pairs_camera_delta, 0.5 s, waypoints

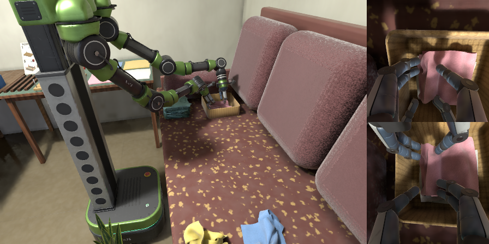R 188 -149 1480, 52 55 65, 19 67 -72, 34, tips 0 -26 145, 12 25 147, -12 25 147. L 276 -155 1490, 17 76 62, 9 62 -78, 31, tips 0 25 145, 12 -23 146, -12 -24 146. Base. Camera 1454, -5 -84 -55

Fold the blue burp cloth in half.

R: position x=-7 y=-23 z=-57 rotation rx=+0.4 ry=+1.0 rz=+1.3 grip=+4 thumb thumb_x=+0 thumb_y=-2 thumb_z=+0 index index_x=+0 index_y=+2 index_z=+0 middle middle_x=+0 middle_y=+2 middle_z=+0 | L: position x=-9 y=-35 z=-37 rotation rx=-0.6 ry=+1.7 rz=-3.5 grip=+3 thumb thumb_x=+0 thumb_y=+1 thumb_z=+0 index index_x=+0 index_y=-1 index_z=+0 middle middle_x=+0 middle_y=-1 middle_z=+0 | base forward=+0 left=+0 turn_left=+0.0
